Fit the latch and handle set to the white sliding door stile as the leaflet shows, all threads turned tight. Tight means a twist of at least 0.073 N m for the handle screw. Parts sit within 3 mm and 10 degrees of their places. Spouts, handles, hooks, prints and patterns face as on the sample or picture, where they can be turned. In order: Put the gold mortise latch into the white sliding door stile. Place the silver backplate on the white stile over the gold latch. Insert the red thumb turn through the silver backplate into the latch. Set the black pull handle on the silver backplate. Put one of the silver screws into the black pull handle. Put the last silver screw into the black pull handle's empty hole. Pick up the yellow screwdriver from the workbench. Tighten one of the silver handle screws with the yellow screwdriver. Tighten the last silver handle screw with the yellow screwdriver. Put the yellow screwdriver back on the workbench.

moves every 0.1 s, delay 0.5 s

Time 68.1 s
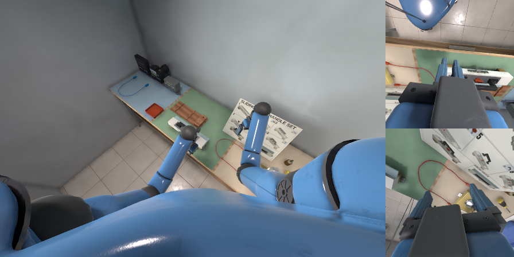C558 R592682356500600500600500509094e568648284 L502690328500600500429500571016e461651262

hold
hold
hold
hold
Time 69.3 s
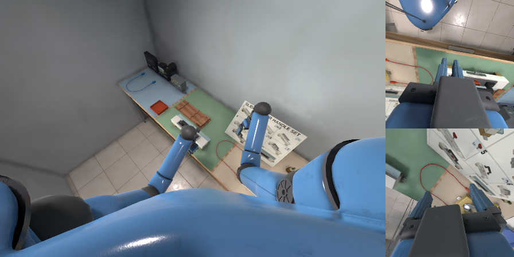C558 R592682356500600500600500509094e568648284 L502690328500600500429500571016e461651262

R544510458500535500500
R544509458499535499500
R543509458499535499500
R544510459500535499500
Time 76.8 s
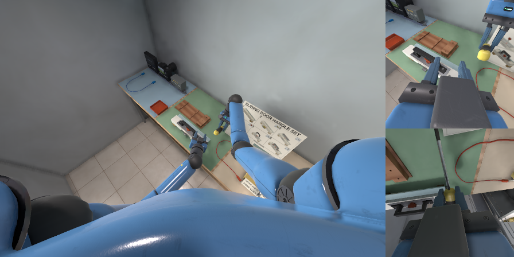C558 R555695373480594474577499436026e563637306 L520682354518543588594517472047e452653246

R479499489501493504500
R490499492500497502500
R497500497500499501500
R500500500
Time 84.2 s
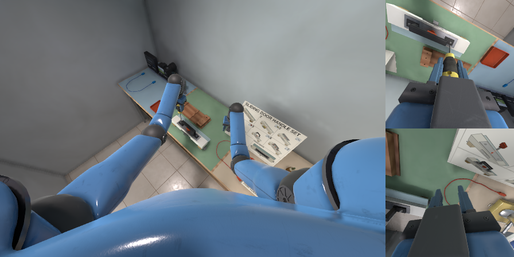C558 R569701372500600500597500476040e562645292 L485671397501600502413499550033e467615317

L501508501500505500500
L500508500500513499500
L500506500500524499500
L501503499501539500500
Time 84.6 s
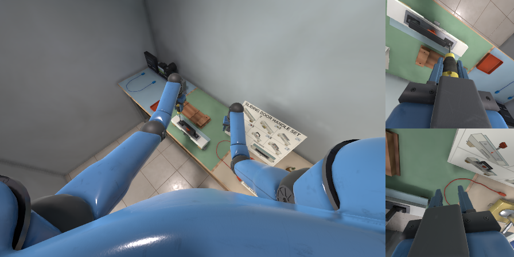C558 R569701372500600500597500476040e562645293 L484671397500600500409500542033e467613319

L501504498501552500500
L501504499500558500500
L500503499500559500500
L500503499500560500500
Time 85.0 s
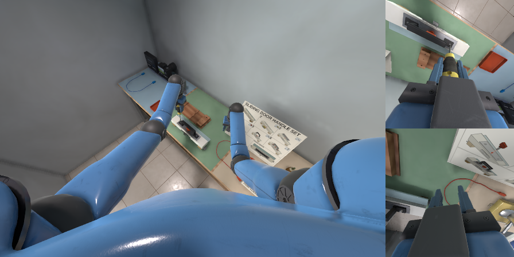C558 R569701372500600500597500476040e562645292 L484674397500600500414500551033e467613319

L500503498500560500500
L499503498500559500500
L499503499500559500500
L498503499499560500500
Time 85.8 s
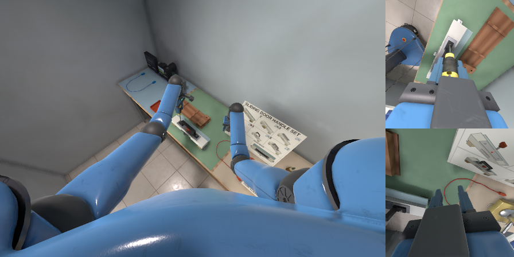C558 R569701372500600500597500476040e562645293 L484674396500600500555500584033e467614318

L498503500500560500500
L498503501500560500500
L499503501500559500500
L499503501500559501500
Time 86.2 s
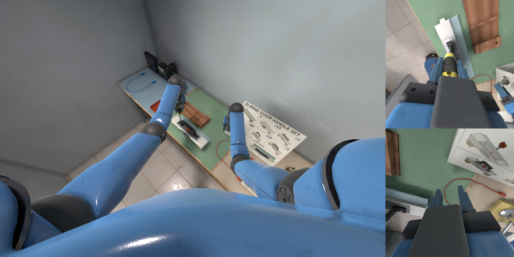C558 R569701372500600500597500476040e562645293 L484674396500600500600500510033e467615318

L499503501500560500500
L499503502500560500500
L500502501500557500500
L500499501501547500500
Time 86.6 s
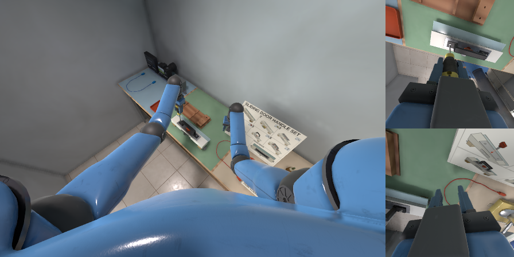C558 R569701372500600500597500476040e562645293 L483675396500600500569500428033e466614319

L500496501500531500500
L499495500500496500500
L499496499501463500500
L500499498500448500500
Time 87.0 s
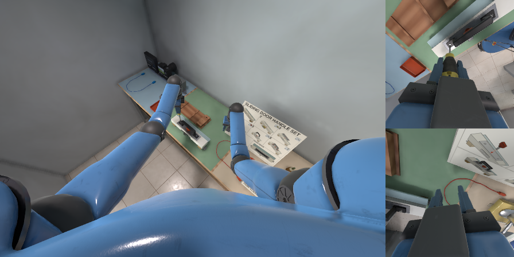C558 R569701372500600500597500476040e562645293 L483675397500600500487500401033e466613319

L500499498500446500500
L500499498500446500500
L500500498500446500500
L501500498499446500500
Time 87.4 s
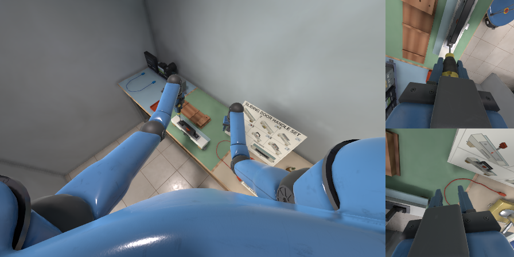C558 R569701372500600500597500476040e562645292 L483673397500600500451500413033e467613319

L501500499500446500500
L502499499500445500500
L502500499500446500500
L501499500500446500500
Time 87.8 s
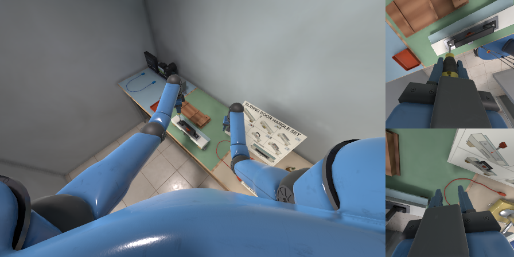C558 R569701372500600500597500476040e562645293 L483673397500600500528500404033e466615318

L501500500500446500500
L501500500500445500500
L502499500500445500500
L501499500500446500500
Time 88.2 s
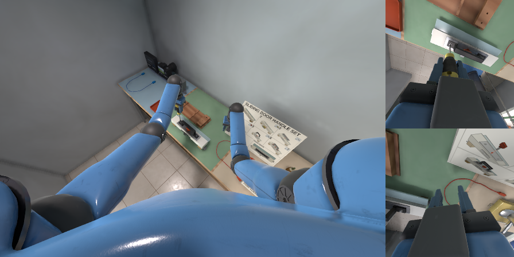C558 R569701372500600500597500476040e562645292 L483673396500600500590500455033e467615318

L501500500500446500500
L501500501500446500500
L501499501500446500500
L500499501500446500500
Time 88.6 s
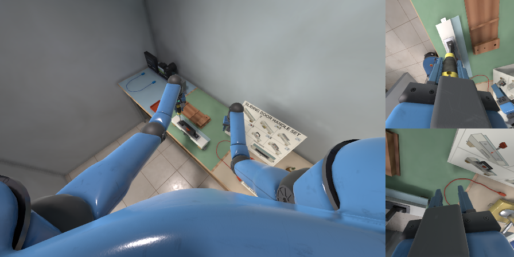C558 R569701372500600500597500476040e562645292 L484673396500600500594500535033e467614318

L500499501500446501500
L499499501500445501500
L499499501501445500500
L499500501501446500500
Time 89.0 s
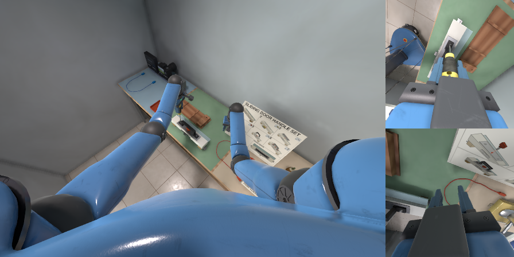C558 R569701372500600500597500476040e562645292 L484673396500600499538500592033e467614319

L499500501500452500500
L500503501500481500500
L500506500500514500500
L501505498500539500500
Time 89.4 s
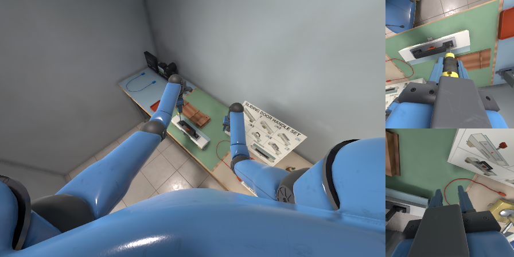C558 R569701372500600500597500476040e562645292 L484673397500600499458501591033e467613319

L501503499501553500500
L501503498500559500500
L500503499500560500500
L500503499500560500500
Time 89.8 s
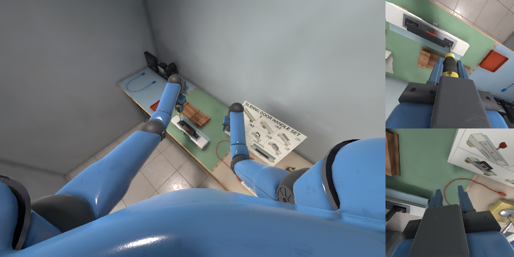C558 R569701372500600500597500476040e562645292 L484674397500600500416500555033e467612320

L499503498500560500500
L499503498500560500500
L499503499500560500500
L498503499500560500500
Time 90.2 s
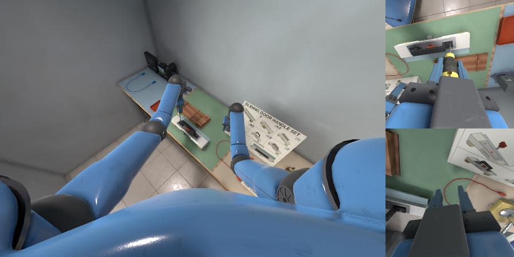C558 R569701372500600500597500476040e562645293 L484675397500600500479500598033e467613319

L498503499500560500500
L498503499500560500500
L498503500500560500500
L498503500500560500500
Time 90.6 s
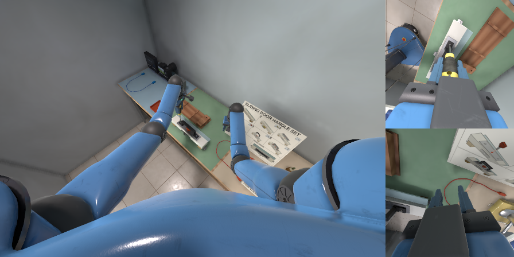C558 R569701372500600500597500476040e562645293 L484675396500600500555500584033e467614319

L498503500500560500500
L498503501500560500500
L499503501500560500500
L499503501500560500500
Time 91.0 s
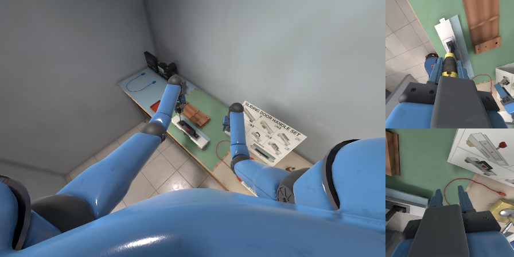C558 R569701372500600500597500476040e562645293 L484675396500600500600500510033e467615318

L499503501500560500500
L499503501500560500500
L500503501500556500500
L500503501500535500500
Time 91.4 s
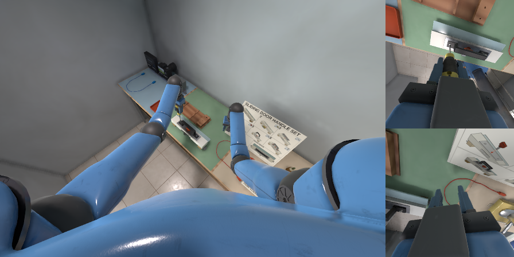C558 R569701372500600500597500476040e562645293 L483675396500600500570500428033e466614319

L500503500501513500500
hold
hold
L499500501500513500500
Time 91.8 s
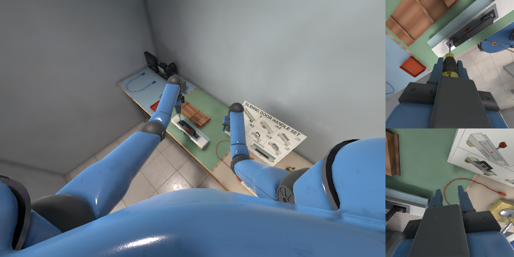C558 R569701372500600500597500476040e562645293 L483675397500600500487500401033e466613319

L500497501500520500500
L500496500500494500500
L499497499501462501500
L499499498500448500500
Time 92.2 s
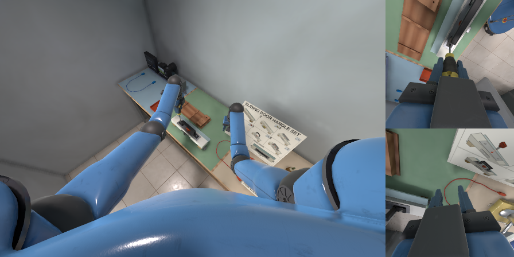C558 R569701372500600500597500476040e562645293 L483675397500600500457500410033e467614319

L500500498500446500500
L500500498500446500500
L501500498500446500500
L501500499500446500500
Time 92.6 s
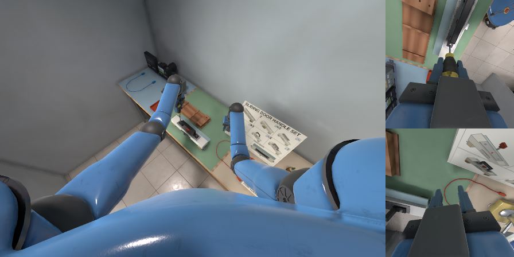C558 R569701372500600500597500476040e562645292 L483674397500600500451500413033e467614318

L501499499500446500500
L501499498500446500500
L501500498500446500500
L501500499500446500500
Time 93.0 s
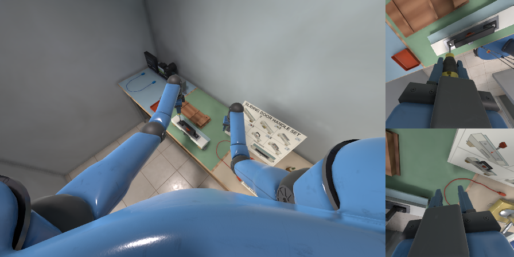C558 R569701372500600500597500476040e562645293 L483674397500600500528500404033e467614318

L502499500500446500500
L502499501500445500500
L501500501500445500500
L501500500500446500500
